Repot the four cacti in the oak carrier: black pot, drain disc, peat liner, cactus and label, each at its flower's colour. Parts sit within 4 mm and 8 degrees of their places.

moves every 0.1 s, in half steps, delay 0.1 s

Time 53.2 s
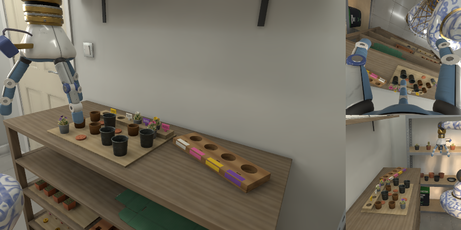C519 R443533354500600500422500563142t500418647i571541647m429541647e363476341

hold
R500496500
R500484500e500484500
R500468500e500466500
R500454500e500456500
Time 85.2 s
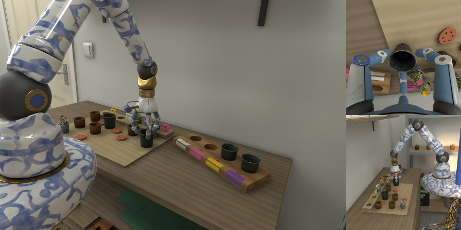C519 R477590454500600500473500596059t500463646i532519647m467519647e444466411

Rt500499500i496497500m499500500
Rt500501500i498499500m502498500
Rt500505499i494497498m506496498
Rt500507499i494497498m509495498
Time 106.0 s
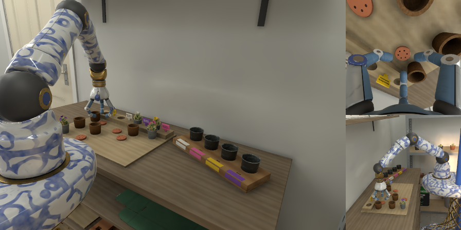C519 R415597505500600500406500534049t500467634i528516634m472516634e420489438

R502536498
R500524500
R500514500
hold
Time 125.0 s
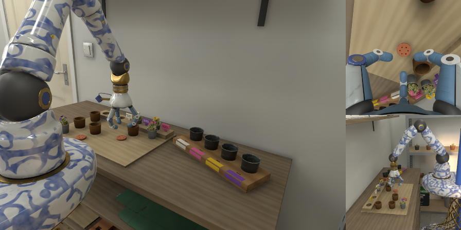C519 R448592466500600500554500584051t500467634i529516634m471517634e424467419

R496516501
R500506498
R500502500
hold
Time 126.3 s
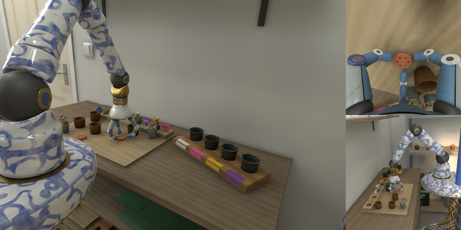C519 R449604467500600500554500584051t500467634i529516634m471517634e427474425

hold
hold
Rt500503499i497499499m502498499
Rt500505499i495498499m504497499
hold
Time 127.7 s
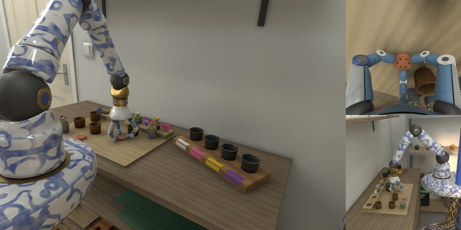C519 R449604466500600500553500584037t500473633i522513632m477513633e427474426

R500486500
R504468497e487482484
R517450491500498500500
R534440484500496500500
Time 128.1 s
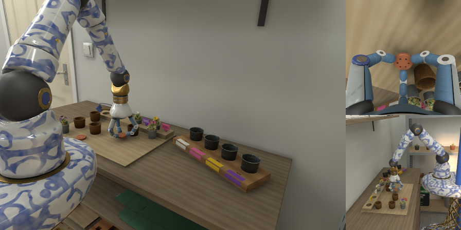C519 R450598466500600500553500585037t500473633i522513633m477513632e426470422

R558442473500492500500
R575450464500490500500
R586462458500486500500
R593474455498482500500
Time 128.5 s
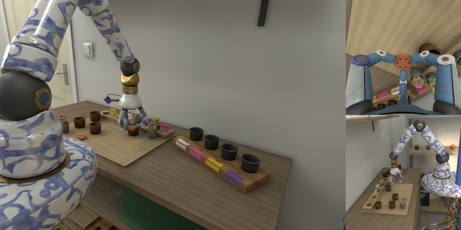C519 R465587459500600501546499589037t500473633i522513633m477513632e432465414

R599482454498480500500
R601488453500478498500
R599492454500476498500
R599494452500474500500
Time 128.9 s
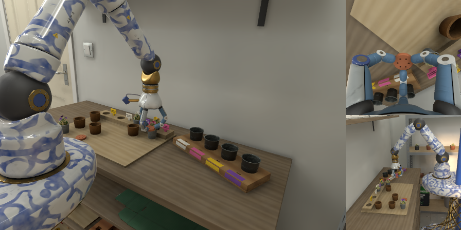C519 R486584449500600500531500595037t500473633i522513633m477513632e443465409

R599498454500474500500
R599500454500474498500
R599500454498474498500
R599500452498474500500
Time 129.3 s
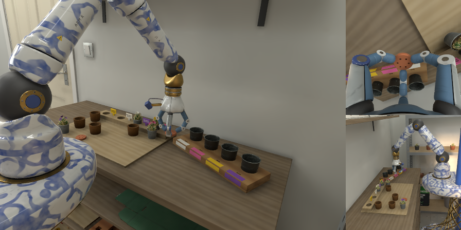C519 R507584439500600500513500599037t500473633i522513633m477513632e455468405

R599500454500472500500
R599498454502472498500
R599498454500474498500e554532484
R597500454500476500500e554538484
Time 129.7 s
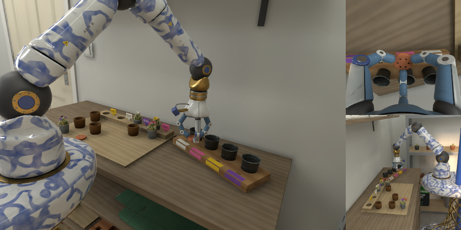C519 R528584429500600500493500600037t500473633i522513633m477513632e468474401

R599502454500476500500i495498497m504498498
R599500452500478498500
R599498454500480498500
R598500456500482498500
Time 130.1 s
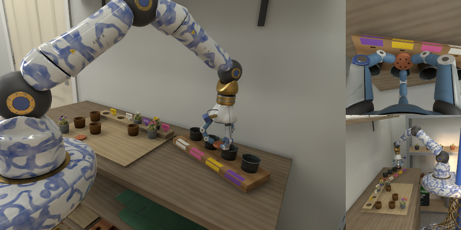C519 R549584419499600500476500597037t500473633i522513632m477513633e481484396

R588500460500484498500
R575500464500488498500
R554500474500492498500
R536500483
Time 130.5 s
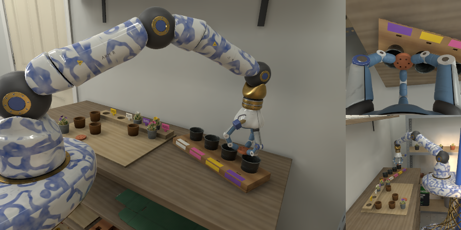C519 R565584412499600500467500594037t500473633i522513632m477513633e490496392

R517500493
R506500499
hold
R500498500
hold
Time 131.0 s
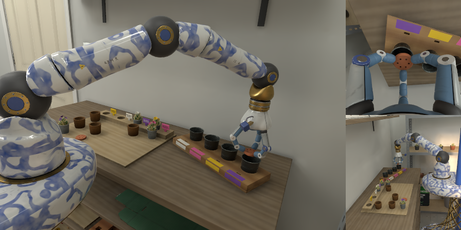C519 R567584410500600500467500594037t500473633i522513632m477513633e492499391

hold
hold
R504510501
R508520501
R506526501
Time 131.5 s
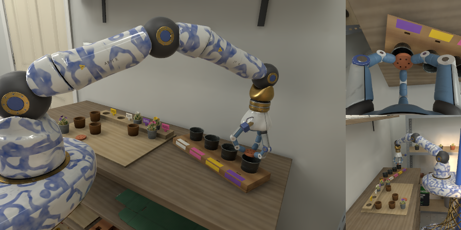C519 R568586411500600500467500594037t500473633i522513632m477513633e492500391

R502524500t500503499i496499499m504499499
R500512500t500501500i499499500m501500500
Rt500499500i501500500m499500500
Rt500498500i501500500m499500500
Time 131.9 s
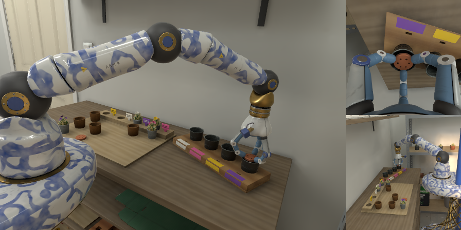C519 R569589411500600500467500594037t500473633i522513633m477513633e493502391

Rt500497500i502501500m498501500
Rt500495500i505503500m496503500
hold
Rm497502500
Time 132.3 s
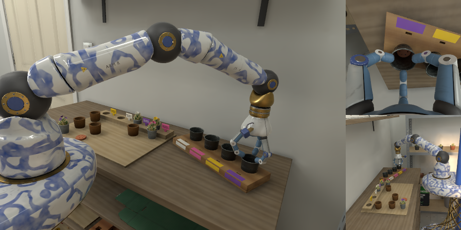C519 R569589411500600500467500594045t500469633i526515633m474515633e493502391

hold
hold
hold
R491490504
R477482508t500499501i501500501m499500501
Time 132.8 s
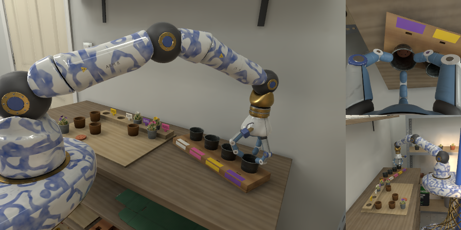C519 R568589411500600500467500594048t500468633i528516633m472516633e493501391

R452482515502504500500
R431488521502506500500
R412492528500508500500
R400496532498510502500
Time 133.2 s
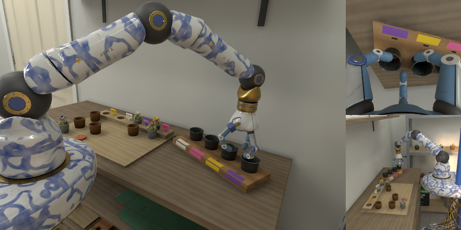C519 R555586415501600501471500596050t500467634i528516633m471516634e484487394

R394498533500512502500
R396498533500512502500
R396500533500514502500e439452523
R396500533500514502500
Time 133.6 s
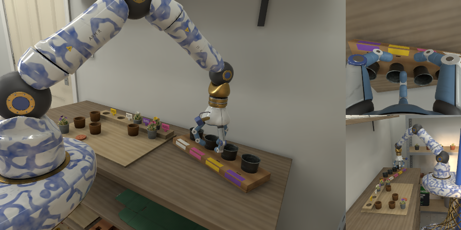C519 R533586422501600501480500598050t500467634i528516633m471516634e471475398

R396500533500514502500
R396500533498516502500
R397500535498516502500
R397498535500516500500
